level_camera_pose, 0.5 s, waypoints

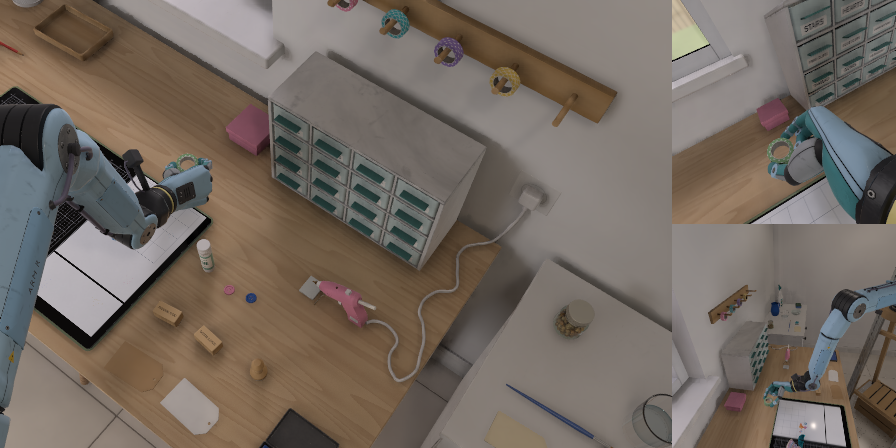R -238 1086 766, -21 57 79, 97 0 25, 26, tips 16 17 124, 15 71 125, 6 45 65, -10 42 57, -22 41 52. Camera 1173, 5 86 51, 100 -6 0
R441771442479557579597500525026t500500500i500500500m500500500r500500500l500500500

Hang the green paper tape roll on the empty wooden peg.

R446754439493556582598518496010t500506500i501492499l501500500
